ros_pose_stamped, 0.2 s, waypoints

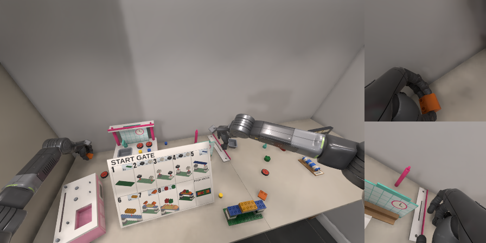R 558 -177 992, 0 0 -100, 100 9 0, 26, tips 17 18 107, 16 75 108, 6 43 74, -10 40 66, -21 39 59. L 550 568 868, 0 0 -100, -96 -29 0, 28, tips 15 -25 124, 24 -68 125, 6 -68 125, -10 -41 59, -21 -41 54. Base. Camera 81 5 1484, 80 3 -60, 3 -100 0
right_pose: {position: {x: 0.5578, y: -0.1773, z: 0.9916}, orientation: {x: 0.676, y: 0.737, z: -0.002, w: 0.001}}
right_gripper: {position: 0.0263}
right_thumb: {thumb_x: 0.0166, thumb_y: 0.0179, thumb_z: 0.1068}
right_index: {index_x: 0.0162, index_y: 0.0753, index_z: 0.1080}
right_middle: {middle_x: 0.0057, middle_y: 0.0432, middle_z: 0.0738}
right_ring: {ring_x: -0.0096, ring_y: 0.0399, ring_z: 0.0663}
right_little: {little_x: -0.0215, little_y: 0.0394, little_z: 0.0593}
left_pose: {position: {x: 0.5503, y: 0.5685, z: 0.8682}, orientation: {x: 0.804, y: -0.594, z: 0.000, w: 0.000}}
left_gripper: {position: 0.0281}
left_thumb: {thumb_x: 0.0151, thumb_y: -0.0248, thumb_z: 0.1241}
left_index: {index_x: 0.0238, index_y: -0.0678, index_z: 0.1255}
left_middle: {middle_x: 0.0062, middle_y: -0.0679, middle_z: 0.1251}
left_ring: {ring_x: -0.0095, ring_y: -0.0410, ring_z: 0.0593}
left_little: {little_x: -0.0212, little_y: -0.0406, little_z: 0.0536}
base: {forward: 0.0000, left: 0.0000, turn_left: 0.000}

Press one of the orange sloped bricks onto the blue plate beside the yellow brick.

right_pose: {position: {x: 0.5577, y: -0.1777, z: 0.9916}, orientation: {x: 0.676, y: 0.737, z: -0.002, w: 0.001}}
right_gripper: {position: 0.0267}
right_thumb: {thumb_x: 0.0165, thumb_y: 0.0178, thumb_z: 0.1067}
right_index: {index_x: 0.0159, index_y: 0.0754, index_z: 0.1080}
right_middle: {middle_x: 0.0057, middle_y: 0.0432, middle_z: 0.0740}
right_ring: {ring_x: -0.0096, ring_y: 0.0407, ring_z: 0.0656}
right_little: {little_x: -0.0213, little_y: 0.0393, little_z: 0.0587}
left_pose: {position: {x: 0.5466, y: 0.5543, z: 0.9225}, orientation: {x: 0.797, y: -0.605, z: 0.000, w: 0.001}}
left_gripper: {position: 0.0134}
left_thumb: {thumb_x: 0.0153, thumb_y: -0.0312, thumb_z: 0.1229}
left_index: {index_x: 0.0235, index_y: -0.0644, index_z: 0.1251}
left_middle: {middle_x: 0.0060, middle_y: -0.0645, middle_z: 0.1242}
left_ring: {ring_x: -0.0105, ring_y: -0.0420, ring_z: 0.0583}
left_little: {little_x: -0.0209, little_y: -0.0402, little_z: 0.0541}
